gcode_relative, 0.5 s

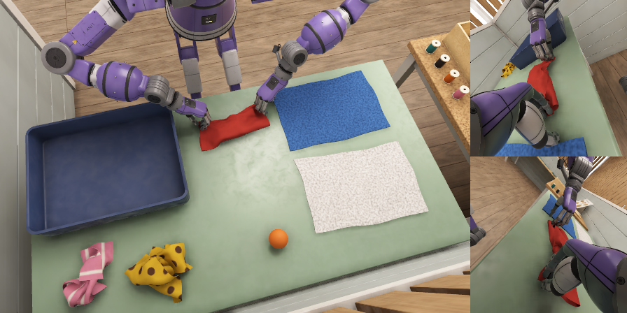R 344 -117 16, 21 1 -98, 17 98 5, 4, tips 15 38 124, 21 56 125, 4 56 125, -12 56 122. L 328 144 15, 10 4 -99, -44 90 0, 36, tips 15 -21 124, 21 -72 125, 4 -72 125, -13 -72 122. Base. Camera 899 -130 1040, -36 10 -93, 25 97 1

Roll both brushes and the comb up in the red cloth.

T1 G91 G1 X-2.8 Y-0.4 Z-0.1 A0.0 B0.0 C0.0 S4.4
T2 G91 G1 X-2.1 Y0.8 Z0.2 A0.0 B0.0 C0.0 S35.4
